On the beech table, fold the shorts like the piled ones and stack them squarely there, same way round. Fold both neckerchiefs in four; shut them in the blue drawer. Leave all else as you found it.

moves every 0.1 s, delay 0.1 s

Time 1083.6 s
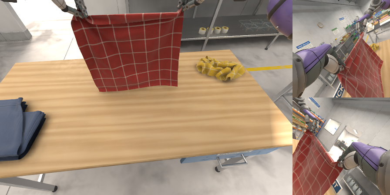C553 R533544383459583536437445555000t515545624i522556627m505544622r488547622e602538289 L449546374534588532436547439000t512458623i522450626m502449627r488453622e396533276 E495552

R498493517501501501500 L498494519501498499500
R498495516501501501500 L498495518501498499500e512494511
R499496514 L498495516
R500497512 L498495514501498500500
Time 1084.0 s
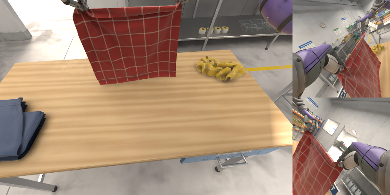C553 R532542390458582538439443555000t515545624i522556627m505544622r488547622e596538294 L448544382535587534438549438000t512458623i522450626m502449627r488453622e402532281 E495552

R499497510501501501500 L499497511
R499498508 L499498508501499500500
R500499504 L499499504
hold
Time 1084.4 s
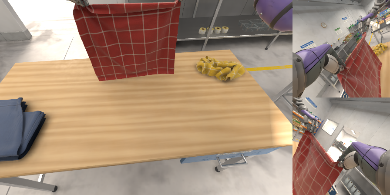C553 R532541394457582539440442556000t515545624i522556627m505544622r488547622e592537297 L448543386534587535439549438000t512458623i522450626m502449627r488453622e406530285 E495552

hold
hold
hold
L499500501
